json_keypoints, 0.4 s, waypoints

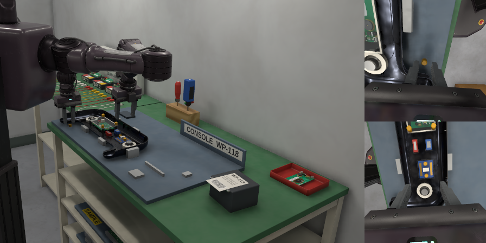R 333 -301 144, 10 14 -99, 81 -58 0, 62. L 411 19 46, 0 0 -100, -81 58 0, 26. Base. Camera -1024 -943 664, 90 26 -34, 29 -95 4
{"right": {"points": [320.9, -317.7, 262.4, 299.7, -277.0, 144.3, 366.1, -324.6, 144.2]}, "left": {"points": [411.1, 18.5, 165.6, 392.7, 32.1, 45.6, 429.9, 5.3, 45.7]}, "base": [0.0, 0.0, 0.000]}

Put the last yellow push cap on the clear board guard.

{"right": {"points": [321.0, -317.8, 262.7, 299.9, -277.1, 144.5, 366.4, -324.7, 144.5]}, "left": {"points": [412.3, 15.7, 149.2, 393.8, 29.3, 29.2, 431.0, 2.5, 29.2]}, "base": [-0.1, -0.1, 0.000]}
